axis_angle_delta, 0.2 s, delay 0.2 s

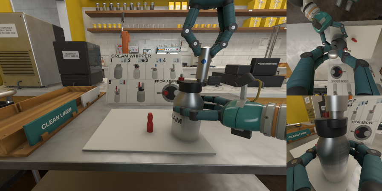R 521 47 103, 46 87 -15, 88 -47 0, 73, tips 0 -48 145, 12 42 146, -12 42 146. L 518 30 251, 1 -3 -100, -32 95 -3, 14, tips 0 15 145, 12 -15 146, -12 -16 146. Base. Head 25 17. Camera 192 40 225, 87 40 -29, 42 -91 0

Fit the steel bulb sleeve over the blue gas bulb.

right position: 0.0 0.0 0.0; rotation: 0.23 -0.02 -0.97 0.1; gripper: 5.7; thumb: 0.0 4.3 -1.1; index: 0.0 -3.2 -0.7; middle: 0.0 -3.2 -0.7
left position: 0.0 0.1 -0.3; rotation: -0.01 0.00 -1.00 13.0; gripper: 0.0; thumb: 0.0 -3.2 -1.9; index: 0.0 2.5 -1.3; middle: 0.0 2.8 -1.5
base: 0.0 0.0 0.0
head: -0.1 0.0
